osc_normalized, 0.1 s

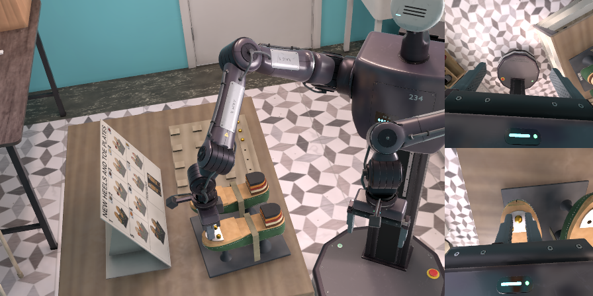R 552 -405 970, 0 0 -100, -75 -66 0, 21. L 511 35 1109, 0 0 -100, 0 -100 0, 110. Base. Camera 1447 172 2241, -64 -36 -67, -43 90 -8

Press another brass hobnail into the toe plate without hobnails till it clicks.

[0.000, 0.000, 0.000, 0.000, 0.000, 0.000, 0.62, 0.000, 0.000, 0.000, 0.000, 0.000, 0.000, -1.00, 0.000, 0.000, 0.000]
